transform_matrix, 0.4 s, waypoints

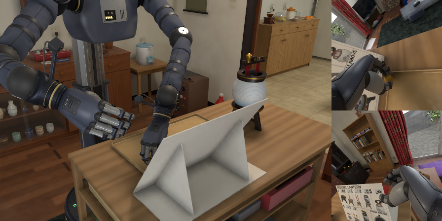R 655 -381 325, 18 86 -48, 98 -20 1, 34, tips 15 23 125, 21 71 125, 4 71 125, -12 72 122, -28 74 109. L 526 -184 52, -1 0 -100, -35 94 1, 16, tips 15 -29 124, 25 -59 126, 6 -62 125, -10 -40 64, -21 -39 58. Base. Camera 1157 -756 618, -64 65 -41, 71 70 1
right matrix: 0.089 0.980 0.180 0.655 0.475 -0.201 0.857 -0.381 0.875 0.009 -0.483 0.325; gripper: 0.034; thumb: 0.015 0.023 0.125; index: 0.021 0.071 0.125; middle: 0.004 0.071 0.125; ring: -0.012 0.072 0.122; little: -0.028 0.074 0.109
left matrix: -0.936 -0.352 -0.005 0.526 -0.352 0.936 0.003 -0.184 0.004 0.005 -1.000 0.052; gripper: 0.016; thumb: 0.015 -0.029 0.124; index: 0.025 -0.059 0.126; middle: 0.006 -0.062 0.125; ring: -0.010 -0.040 0.064; little: -0.021 -0.039 0.058
base: 0.000 0.000 0.000

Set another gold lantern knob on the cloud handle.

right matrix: 0.090 0.979 0.183 0.655 0.480 -0.203 0.853 -0.381 0.873 0.011 -0.488 0.326; thumb: 0.015 0.022 0.125; little: -0.027 0.074 0.109
left matrix: -0.937 -0.350 -0.004 0.527 -0.350 0.937 -0.003 -0.183 0.005 -0.002 -1.000 0.072; gripper: 0.001; thumb: 0.016 -0.040 0.121; index: 0.023 -0.053 0.124; middle: 0.006 -0.057 0.123; ring: -0.010 -0.040 0.061; little: -0.021 -0.040 0.055
